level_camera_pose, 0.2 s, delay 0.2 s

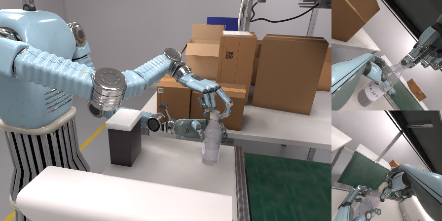R 171 346 779, 11 99 -12, 78 -16 -61, 45, tips 16 58 127, 25 120 127, 7 119 127, -9 63 69, -21 60 63. L 176 432 778, 26 0 -96, -96 0 -26, 62, tips 17 -43 129, 25 -122 128, 6 -122 128, -11 -123 123, -28 -119 107. Camera 542, 1 40 92, 100 -2 0
R543586445511599488578484439045t500500500i500500500m500500500r500500500l500500500 L544608444526500404404500474062t500500500i500500500m500500500r500500500l500500500

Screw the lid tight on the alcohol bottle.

R543584445511599488578484439059t500493500i500507500m500508500r500500501l501500500 L544608445526500404404500474050t500501500i500499500m500499500r500499500l500499500
